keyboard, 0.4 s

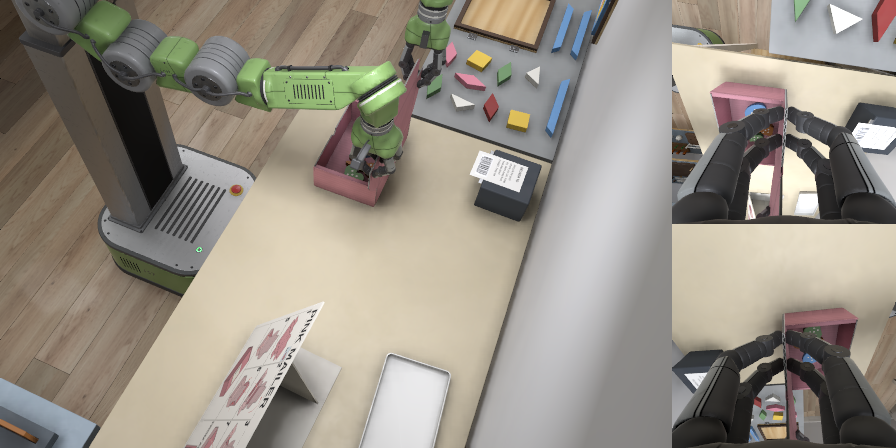R 105 993 767, 7 99 14, -89 0 46, 0, tips 19 -6 146, 18 7 146, -18 8 146, -18 -5 146. L 209 993 1014, -5 99 -15, 96 0 -29, 0, tips 18 8 146, 18 -6 146, -18 -7 146, -18 6 146. Base. Camera 1179, 2 85 53, 100 -2 0

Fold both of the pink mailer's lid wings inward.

R> a11 w9 e24 L> a14 w1 q24
